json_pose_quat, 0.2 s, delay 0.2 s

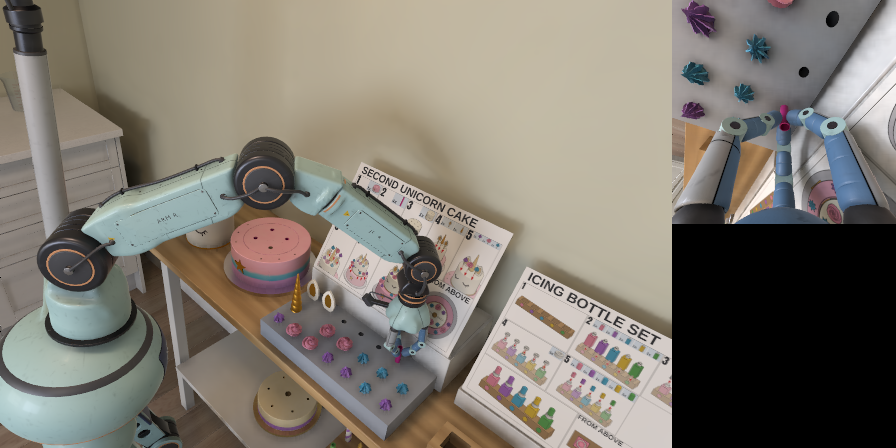R 574 -248 40, 0 0 -100, 96 28 0, 7, tips 0 -11 146, 11 6 146, -10 5 146. Base. Camera 58 -828 845, 41 74 -54, 90 -43 8
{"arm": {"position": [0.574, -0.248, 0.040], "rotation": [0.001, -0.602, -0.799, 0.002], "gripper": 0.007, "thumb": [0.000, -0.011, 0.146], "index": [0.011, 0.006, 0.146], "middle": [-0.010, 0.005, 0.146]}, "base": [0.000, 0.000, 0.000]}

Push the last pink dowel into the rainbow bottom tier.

{"arm": {"position": [0.574, -0.248, 0.052], "gripper": 0.000, "thumb": [0.000, -0.001, 0.141], "index": [-0.003, -0.002, 0.138], "middle": [0.004, -0.002, 0.138]}}
